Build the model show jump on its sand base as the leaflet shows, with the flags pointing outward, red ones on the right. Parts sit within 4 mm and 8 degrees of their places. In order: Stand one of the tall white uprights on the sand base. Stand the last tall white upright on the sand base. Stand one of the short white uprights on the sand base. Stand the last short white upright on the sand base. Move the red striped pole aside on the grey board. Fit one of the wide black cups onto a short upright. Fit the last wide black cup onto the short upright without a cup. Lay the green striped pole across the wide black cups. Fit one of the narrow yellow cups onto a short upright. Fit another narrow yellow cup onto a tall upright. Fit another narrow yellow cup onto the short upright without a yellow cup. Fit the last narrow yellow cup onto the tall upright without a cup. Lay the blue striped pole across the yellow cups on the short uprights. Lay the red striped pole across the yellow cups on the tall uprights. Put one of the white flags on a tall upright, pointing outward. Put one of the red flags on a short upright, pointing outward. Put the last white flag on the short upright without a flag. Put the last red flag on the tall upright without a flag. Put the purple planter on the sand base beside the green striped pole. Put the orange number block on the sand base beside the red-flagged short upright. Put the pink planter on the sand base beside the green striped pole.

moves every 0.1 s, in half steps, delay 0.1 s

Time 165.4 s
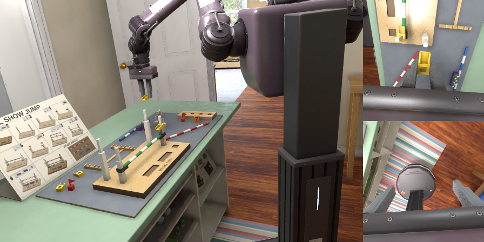C520 R599571604500600500599500514110e666494581 L453583561500600500409500542022e516475559

L495520504
L499510502
L500506500
hold
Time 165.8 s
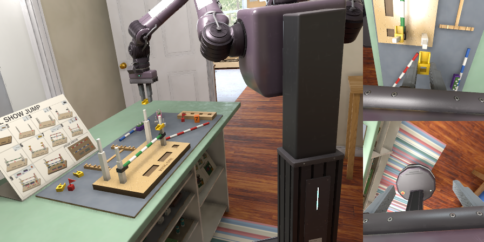C520 R599571604500600500599500515110e666494580 L452585561500600500409500542022e515476560

hold
hold
hold
hold
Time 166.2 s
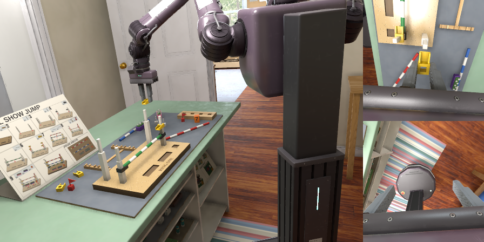C520 R599571604500600500599500514110e666494581 L452585561500600500409500542022e515476560

L493506492503500499500
L489510483
L485512481504500497500
L485512481504500497500
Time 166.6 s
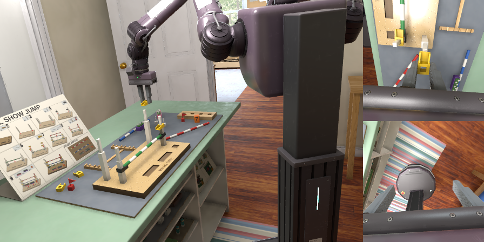C520 R599571604500600500599500514110e666494580 L451586558501600502410500543022e512476559

L487512482505500498500
L489512483
L491512491503500499500
L495516497
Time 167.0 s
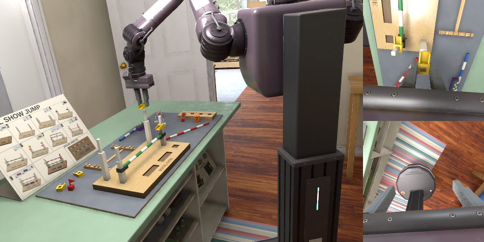C520 R599571604500600500599500514110e666494580 L449588554502600505409500543022e508476559

L497514501
L498512504
L498512504
L496510503e505496494
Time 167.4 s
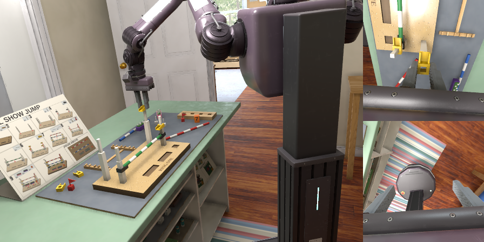C520 R599571604500600500599500514110e666494580 L449590554502600505410500543022e506477559

L497510501
L497510501
L497510501
L496510503
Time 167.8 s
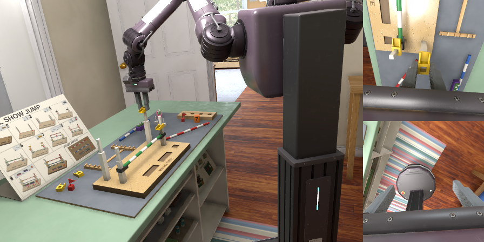C520 R599571604500600500599500514110e666494580 L449592554502600505409500543022e506478559

hold
hold
hold
L499522502
L499540502
